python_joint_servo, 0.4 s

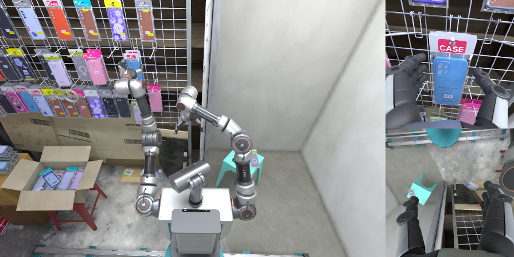R joints 154 -2 -98 61 153 -111 -19, 408 40 1165, 0 0 -100, 0 100 0, 126, tips 0 -75 145, 23 74 147, 0 74 147, -23 74 147. L joints 112 -1 11 63 -7 -84 81, 696 383 1404, 100 4 0, 4 -100 0, 93, tips 0 57 145, 23 -54 147, 0 -54 147, -23 -54 147. Torso joints 404. Base. Camera -477 11 1995, 73 1 -68, 1 -100 0
right.servo_j([2.695, -0.038, -1.715, 1.060, 2.672, -1.935, -0.338])
right.gripper.move(0.126)
right.move_thumb(0.000, -0.075, 0.145)
right.move_index(0.023, 0.074, 0.147)
right.move_middle(0.000, 0.074, 0.147)
right.move_ring(-0.023, 0.074, 0.147)
left.servo_j([1.962, -0.020, 0.196, 1.094, -0.129, -1.464, 1.410])
left.gripper.move(0.093)
left.move_thumb(0.000, 0.057, 0.145)
left.move_index(0.023, -0.054, 0.147)
left.move_middle(0.000, -0.054, 0.147)
left.move_ring(-0.023, -0.054, 0.147)
torso.move(0.404)
base.move(0.000, 0.000, 0.000)

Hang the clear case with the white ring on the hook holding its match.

right.servo_j([2.695, -0.037, -1.715, 1.062, 2.672, -1.935, -0.338])
left.servo_j([1.947, -0.073, 0.211, 1.338, -0.163, -1.674, 1.383])
left.gripper.move(0.094)
left.move_index(0.023, -0.055, 0.147)
left.move_middle(0.000, -0.055, 0.146)
